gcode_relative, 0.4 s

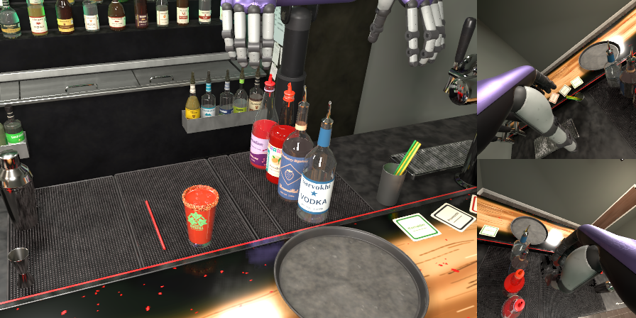R 628 -449 426, 5 8 -100, 91 -42 1, 48, tips 26 46 217, 37 119 219, 7 120 219, -22 121 213, -48 125 191. L 663 -41 427, 0 0 -100, -100 0 0, 168, tips 26 18 216, 37 -182 218, 7 -183 219, -22 -184 213, -49 -181 180. Camera 1722 -982 865, -77 34 -54, 37 93 5

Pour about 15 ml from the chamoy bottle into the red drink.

T1 G91 G1 X4.8 Y42.7 Z-16.5 A1.1 B-0.4 C-5.2 S49.8
T2 G91 G1 X-0.1 Y0.0 Z0.0
